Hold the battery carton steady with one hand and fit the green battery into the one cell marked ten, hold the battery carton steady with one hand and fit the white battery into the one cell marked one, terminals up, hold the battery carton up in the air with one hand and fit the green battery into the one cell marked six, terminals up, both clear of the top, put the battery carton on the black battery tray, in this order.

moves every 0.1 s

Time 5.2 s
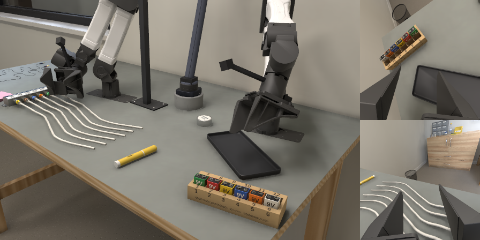C524 R399576510484513402402489515075 L532580422463577448473545585075

hold
L499501497501501495500
L498504492503504488500
L497504484504506480500
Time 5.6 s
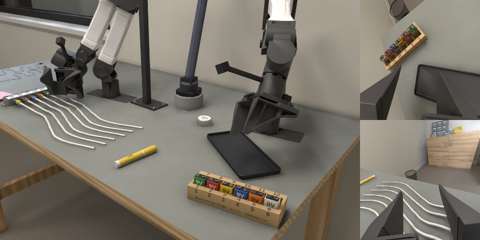C524 R399576510484513402402489515075 L532582420469581451480545587075

L495505477505508473500
L494508474507509468500
L495510474507510467500
L495510475508510467500
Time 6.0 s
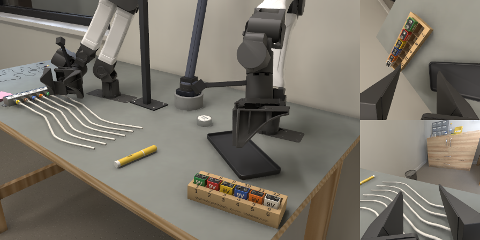C524 R399576510484513402402489515075 L530585409500591459508540591075

L495509475508510466500
L495508474508510466500
L496506475508511466500
L496506476508510466500
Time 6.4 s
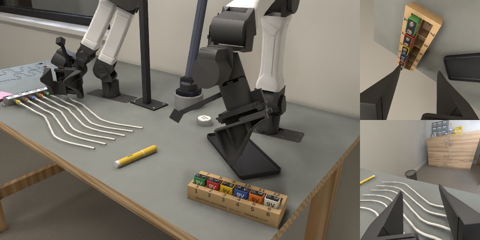C524 R399576510484513402402489515075 L528587399535587466533522592075

L497507478508510467500
L498509480507509471500
L500512482506508476500
L503515486504505484500
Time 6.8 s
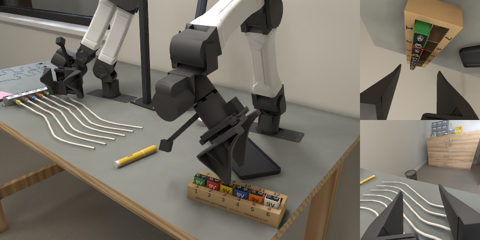C524 R399576510484513402402489515075 L528591391560573468546501589075

L507519489503502491500
L507516494
L505510495
hold
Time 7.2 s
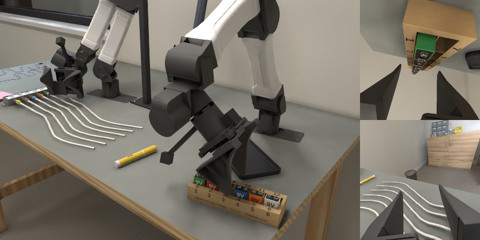C524 R399576510484513402402489515075 L529595389562572468547499588075

hold
L505505500500500498500
L506506499498500499500
L506508498497500500500
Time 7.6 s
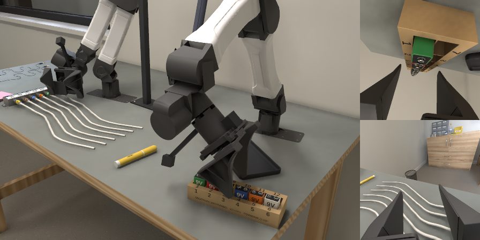C524 R399576510484513402402489515075 L529597389563571468547499588075

L505514498498500500500
L503518498499500499500
L503517498
L503515499
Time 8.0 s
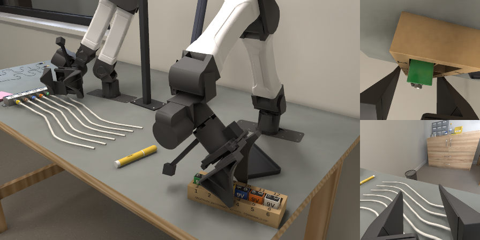C524 R399576510484513402402489515075 L530602389562571467546501589075

L504513500
hold
L504507500
hold
L504506500501500498460
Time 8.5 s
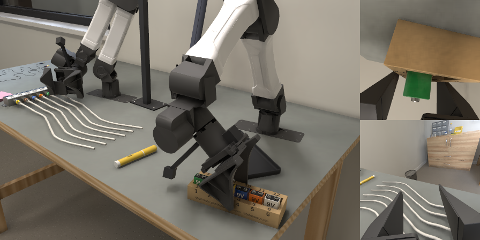C524 R399576510484513402402489515075 L530603389562571467546500589075

L503506500501500498460
L503505499501500498460
L503505499500500498490
L503505499500500499490
L503505499501500498490
hold
hold
L503505499
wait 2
R504503497504493500500 L500483497498502499500
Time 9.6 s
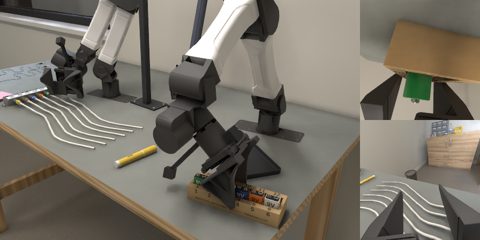C524 R399576510484513402402489515075 L530603389562571467546500589062

R508505494508486500500 L497464496495503500500
R512503492512477500500 L495458498494507501500
R517501492514472503500 L492461501493512501500
R518503492515469502500 L490468505493518501500
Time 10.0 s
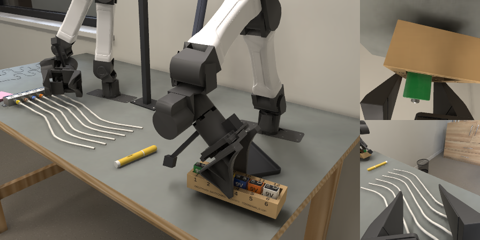C524 R404579507509528404402488487075 L528596391559572462553501585062

R518504493515468503500 L490476509494522500500
R518504494515468504500 L489484512495525499500
R519503494515468506500 L485489514495527500500
R519503495514468508500 L484489514495528501500
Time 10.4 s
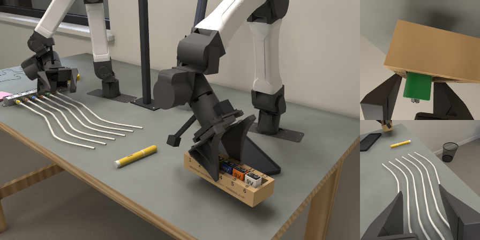C524 R410580504542547423416488447075 L523593397543572445577502563062

R519503495513468509500 L483487513494528501500
R518503496512468510500 L483485513493528502500
R517503496511468511500 L481486514493528503500
R516503496510468513500 L481486515493527503500
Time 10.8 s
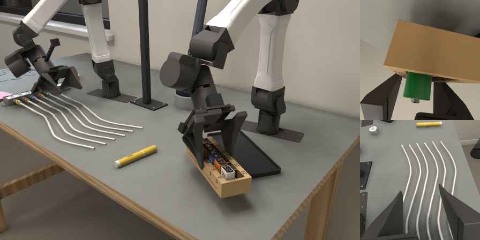C524 R417582501560565454446489416075 L518593405519571432596502530062

R516503497508468514500 L480487515493527503500
R516503497506468514500 L479486515494527504500
R514504496505468514500 L478486515494527504500
R512504494503468516500 L477485515493528505500
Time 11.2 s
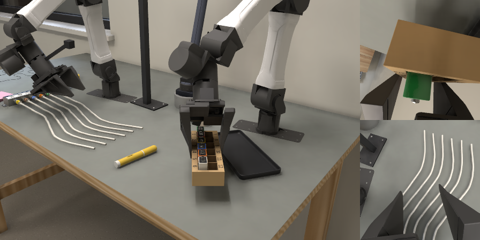C524 R422584499558580484487490401075 L513592413494570429600502493062

R510504493501468517500 L477484515493528505500
R509504492499469517500 L478484514494527505500
R509504490497469517500 L477483514494527506500
R509502489495469518500 L476484515494528507500
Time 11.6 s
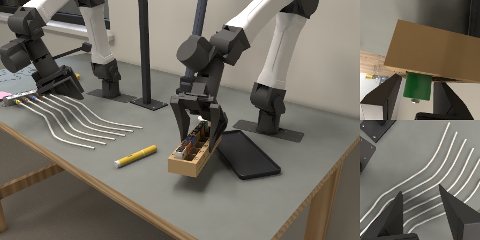C524 R427585496541591504530491405075 L508592422469570436591502458062

R509500487492469518500 L476483516493529507500
R509500486490469517500 L476483516493528507500
R510500486488469515500 L477483517494528507500
R511501488487469514500 L478485518495528506500
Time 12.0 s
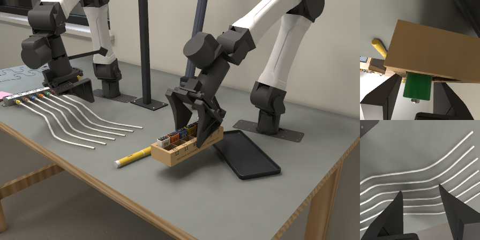C524 R431587492519598508567493426075 L503591430447570452569502427062

R511502489486469513500 L479485519495528506500
R512504490486469511500 L477483519495529506500
R512505490486469510500 L475482518496529506500
R513504489485469508500 L475482519496529507500
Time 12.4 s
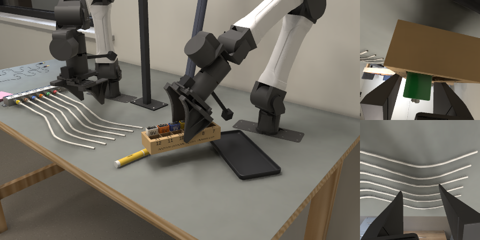C524 R436588488504600494592494461075 L498591439433569475537502407062

R513502488484469506500 L475482519496529507500
R514501488483469504500 L475482519496529507500
R516501488482469502500 L475483519496529507500
R516501488482469500500 L476483519497529507500
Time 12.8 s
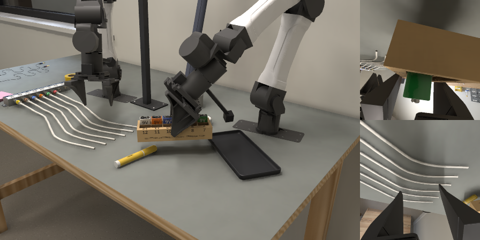C524 R442589483505597475600495502075 L494591448427569500502502400062

R517501488482468499500 L477484521497529507500
R516501488483469497500 L479487519498526507500
R515501488483470495500 L481490517498522506500
R516501489484470493500 L484498512499517506500
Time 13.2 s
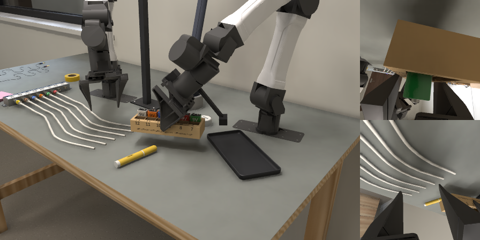C524 R447590479522589460591497542075 L490591456430568523470502405062

R517501490485469492500 L486505509499513506500
R516503490486469491500 L488510505499509506500
R515505491488470490500 L489513502
R515505492490472489500 L491514502
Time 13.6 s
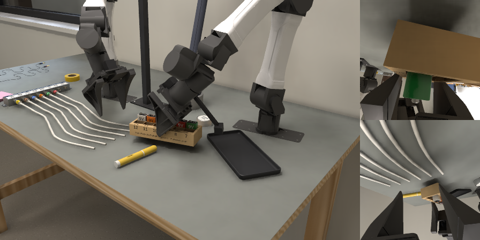C524 R454591475549577459565499576075 L488597458433568530460501408062

R513504493493476490500 L492512502
R510501494494482492500 L493506502500502505500
R506498494495488495500 L495502503500502503500
R503497495497493497500 L499504504501502500500
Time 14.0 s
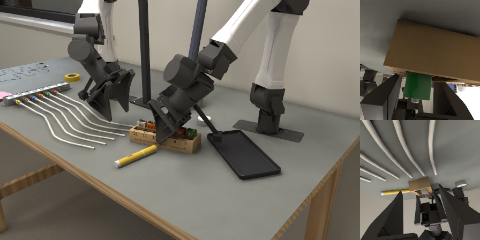C524 R458592474565569468544500590075 L488601458432567530460501408062

L501506505
L502506505502502499500
R500499499500500499500
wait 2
R508505495500498498500 L502506505502501499513
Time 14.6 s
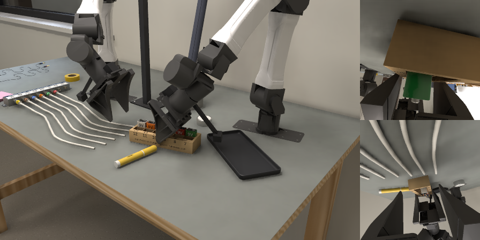C524 R458592473567568469541501591075 L488601458432567530460501408062

R516511491500497497500 L501504505
R521514484499497496500 L499491503501501500500
R524512481497496496500 L498477501501501501500
R524511483498497498500 L500470498500500502500
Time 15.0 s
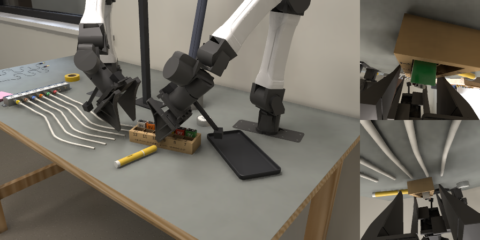C524 R465597468570565471538501593075 L489598458433567531460502408075

R523508484499499500500 L504470495499500503500
R518505486 L517478493499500501500
R512502489 L529485492
R507501492 L533485490499500500500
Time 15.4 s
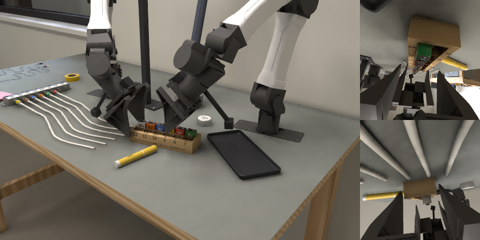C524 R471599465571565472537500593075 L496591455432568529461501408075

R504501493499501501460 L530483490499500501500
R502500494499501501460 L526487492
R502499494499500501460 L518489495500500501500
R502499494499500500490 L509492497
